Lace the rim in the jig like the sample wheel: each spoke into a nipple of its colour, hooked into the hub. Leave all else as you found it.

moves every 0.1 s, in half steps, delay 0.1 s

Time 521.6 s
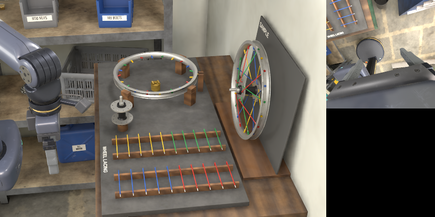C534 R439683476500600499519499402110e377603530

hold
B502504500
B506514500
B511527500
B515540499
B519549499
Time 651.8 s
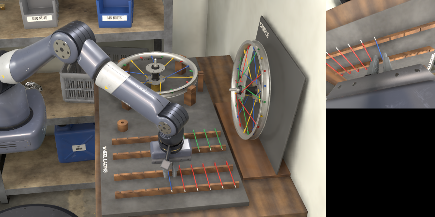C534 R507743527498598518401501487014e441647553

R497512500
R497524500
R497526500
R497518500
R497508500
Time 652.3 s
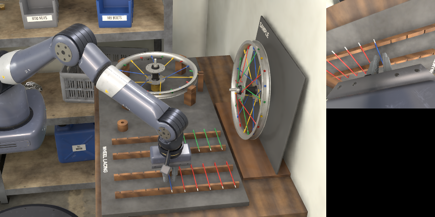C534 R507748527498598518401501487014e442649552

R500502500
hold
R499498501499500501500
hold
hold
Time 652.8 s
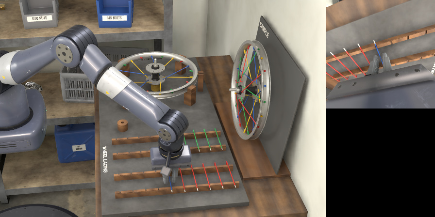C534 R507749527498598517401500487014e442650552

R497498500500500500486
hold
hold
hold
R499496501
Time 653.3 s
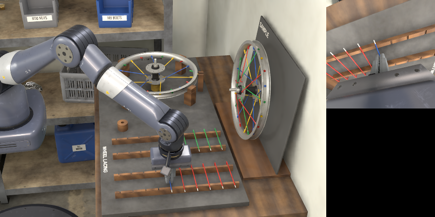C534 R507749527497598517401500487001e442650552

R499482501
R497466506
R495460523500498500500
R495466544500494500500
R493468575499488499500
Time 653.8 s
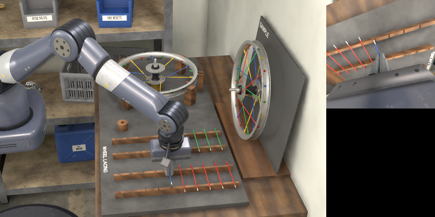C534 R506742532497598517401500485001e440644556

R491472601499484499500
R490474614500480500500
R489474615500478500500
R489474615499476499500
R490474614500476500500
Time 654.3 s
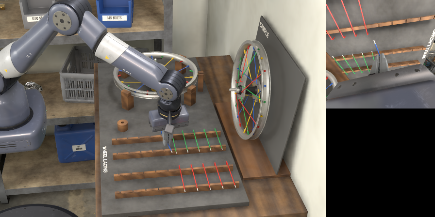C534 R504735558495599515405500469001e438634569

R490474616500474500500
R490474614500474500500
R489476615500474500500
R489476615500474500500
R489478615501474501500
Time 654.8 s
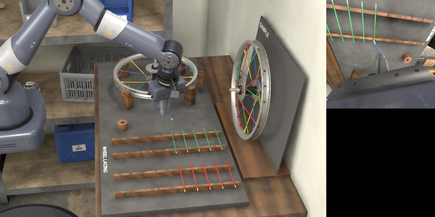C534 R502729590492599513416500446001e435627585

R490480614503474500500
R490486616501476499500
R489490615500478500500
R490500616501478501500
R491510609501480501500
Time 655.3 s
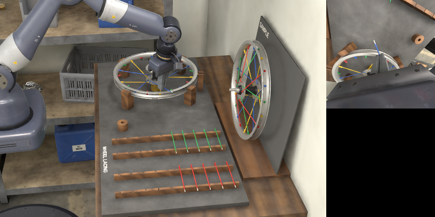C534 R500725622489599510430500428001e433625601

R491524592501484501500
R494534568503490500500
R496536540501494499500
R496532519
R499518504
